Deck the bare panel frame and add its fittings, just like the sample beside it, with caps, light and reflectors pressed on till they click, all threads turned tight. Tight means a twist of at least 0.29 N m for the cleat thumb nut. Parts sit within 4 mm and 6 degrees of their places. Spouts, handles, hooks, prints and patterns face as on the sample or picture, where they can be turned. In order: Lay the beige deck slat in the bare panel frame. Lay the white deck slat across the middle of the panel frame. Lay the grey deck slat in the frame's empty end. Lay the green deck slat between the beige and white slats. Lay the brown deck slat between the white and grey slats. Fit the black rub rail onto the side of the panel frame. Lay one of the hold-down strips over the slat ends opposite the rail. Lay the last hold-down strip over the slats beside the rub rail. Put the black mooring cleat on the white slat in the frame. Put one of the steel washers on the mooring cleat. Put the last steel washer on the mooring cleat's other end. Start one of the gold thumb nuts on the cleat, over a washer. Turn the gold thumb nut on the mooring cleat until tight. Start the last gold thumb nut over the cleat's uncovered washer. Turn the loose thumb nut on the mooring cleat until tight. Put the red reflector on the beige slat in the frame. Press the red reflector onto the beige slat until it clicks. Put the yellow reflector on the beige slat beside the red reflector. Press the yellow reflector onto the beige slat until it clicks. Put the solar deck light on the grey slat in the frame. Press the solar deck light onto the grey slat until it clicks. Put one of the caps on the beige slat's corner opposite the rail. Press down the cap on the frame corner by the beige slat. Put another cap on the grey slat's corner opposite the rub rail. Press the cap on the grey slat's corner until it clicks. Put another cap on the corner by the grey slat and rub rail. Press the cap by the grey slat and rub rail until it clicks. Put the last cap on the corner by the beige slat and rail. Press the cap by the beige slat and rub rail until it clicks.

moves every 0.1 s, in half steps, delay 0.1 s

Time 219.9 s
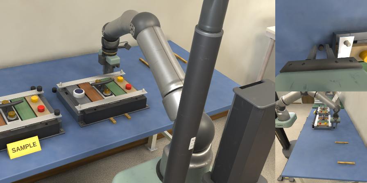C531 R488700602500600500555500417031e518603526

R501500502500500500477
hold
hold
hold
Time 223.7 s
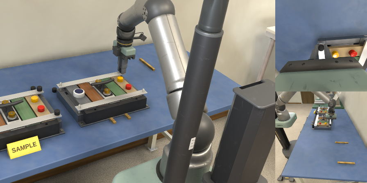C531 R503685596500600500555500417019e526587518

hold
hold
R500498500
R500492500
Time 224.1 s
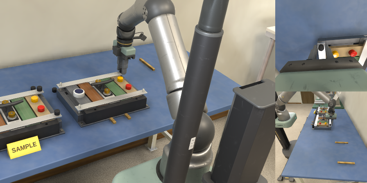C531 R503684596500600500555500417027e526586518

R500484500
R500480500
R500480500
R500488500
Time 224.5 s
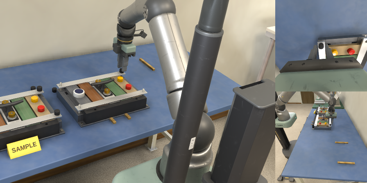C531 R503681596500600500555500417027e527585517

R500496500500500500473
R500504500
R500512500
R500520500
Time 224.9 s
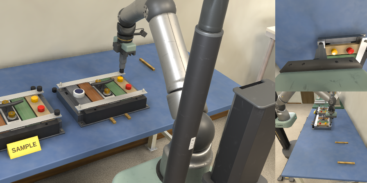C531 R503681596500600500555500417000e526585517

R500524500
R500534500
R500542500
R500544500497500500500
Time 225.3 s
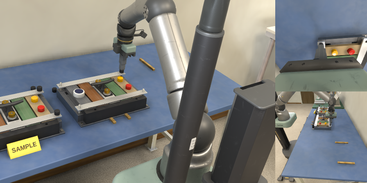C531 R503681596499600501555501417000e526585517

hold
hold
R500530500
R500510500
R496476498499496498500
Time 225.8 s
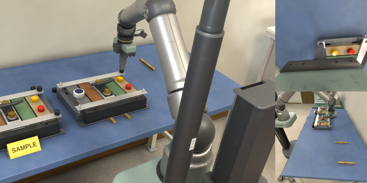C531 R503681596500600500555500417000e526585517

R490440497500490500510
R480438492501478502507
R472468488500466500500
R465492486500462500504
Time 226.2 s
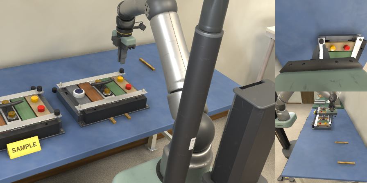C531 R500672595500600500565500424004e527582514

R465500486500462500507
R465506486500462500500
R465508486500462500503
R468508486500462500500
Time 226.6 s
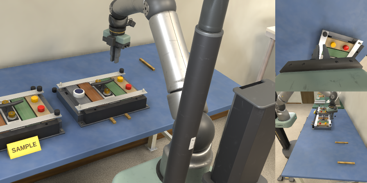C531 R493672591500600500584500446014e525582513

R468508486500462500500
R466508487500464500500
R465508486500464500505
R465508486500462500500
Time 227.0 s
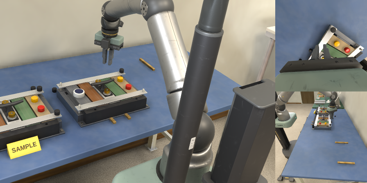C531 R485673588500600500596500472019e524583513

R468508486500462500503
R466508487500462500500
R466508487500462500503
R465508486500462500500
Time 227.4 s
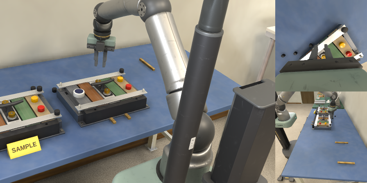C531 R478675585500600500600500502025e522584513

R468508486500464500503
R465508486500464500500
R465510486500462500503
R465520486500462500500
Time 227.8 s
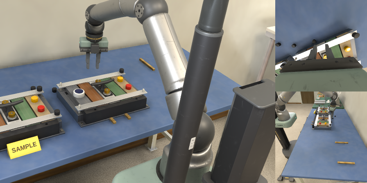C531 R470677582500600500595500530031e519586514

R468530486500464500500
R473550490500470500500e493524517
R480566492500478500500
R492562496500488500500
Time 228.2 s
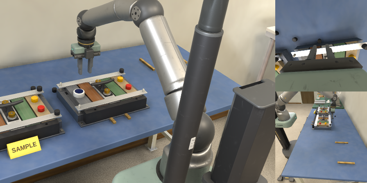C531 R464686579500600500585500553031e517591517

R496542498
R500520500
hold
hold
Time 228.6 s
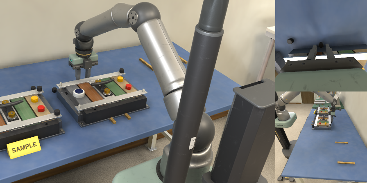C531 R463693579500600500583500556031e516593518

hold
hold
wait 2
R500508500
R500516500
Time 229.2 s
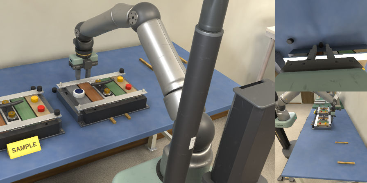C531 R463694579500600500583500555031e516593518

R500522500
R500522500
R500520500
R500518500
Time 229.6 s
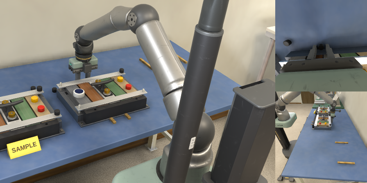C531 R463699579500600500583500555031e515595519

hold
hold
R500500500498502501477
hold
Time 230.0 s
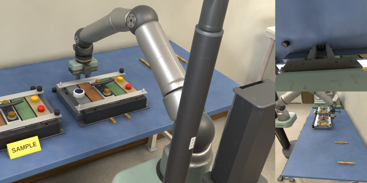C531 R463700579500600500584500555029e515596520

R501500502500500500500
hold
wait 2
R498486501
R498468501
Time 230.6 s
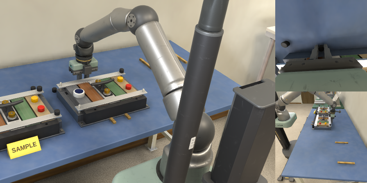C531 R463700579500600499584500555019e515596520

R499442498
R499422496
R487412485
R470420468
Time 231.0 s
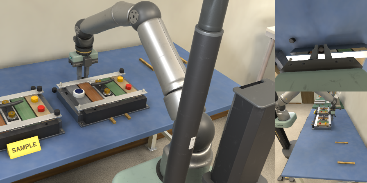C531 R463685578500600500584500555019e517589515

R449450446
R435482433
R433504430
R440512437
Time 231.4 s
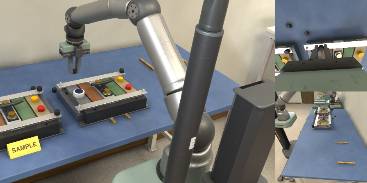C531 R451677566500600500584500555019e512584508

R460518457498500501500
R479522478
R493514493
hold
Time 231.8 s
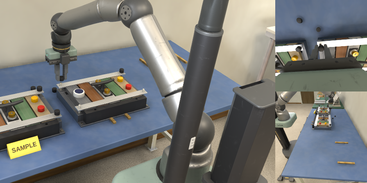C531 R444681558500600499584501555019e508585506

hold
hold
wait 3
R500504500
R500510500502500499500
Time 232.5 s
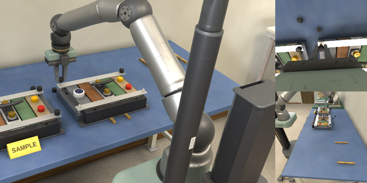C531 R444681558500600499584501555019e508586506

R500514500
R500512500
R500512500
R500512500
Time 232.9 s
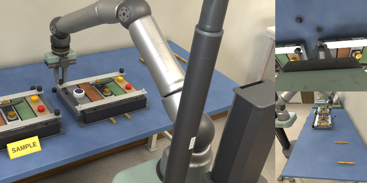C531 R444684558500600500584500555019e507587507

R500508500
hold
hold
R500502500500500500510
R500502500500500500508
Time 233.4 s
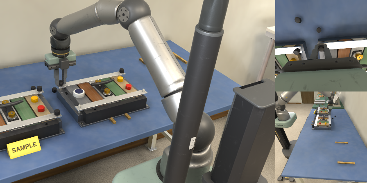C531 R444684558500600500584500555021e507587507

hold
hold
R502494499
R502486499
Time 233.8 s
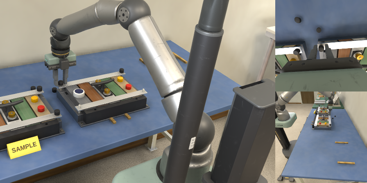C531 R444684558500600500584500555027e507587507

R502480499
R502480499
R502484499
R502492499
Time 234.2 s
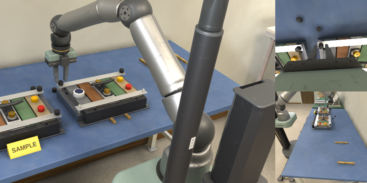C531 R444680557500600500584500555027e508585506

R500500500502500499473
R500508500
R499516498
R500522500
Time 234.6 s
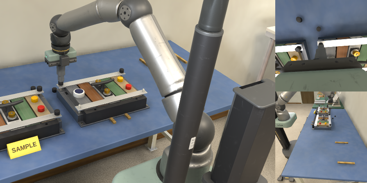C531 R444681557500600501584499555000e508585505

R500530500
R500540500
R500546500
hold
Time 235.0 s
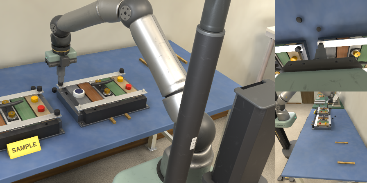C531 R444681557500600501584500555000e508585506

hold
R500544500
hold
R500536500
R500524500
R496498505497500500510
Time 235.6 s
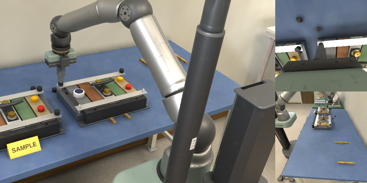C531 R444681557500600501584499555000e508585506

R489466513500500500509
R476464529501500502518
R465504547
R463554551500500500522
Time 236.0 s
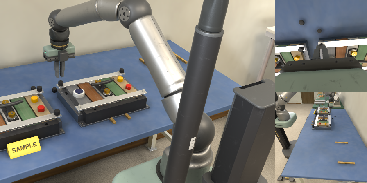C531 R440677562500600500584500555025e505590508

R476574532
R488568514
R495550506
R498528501
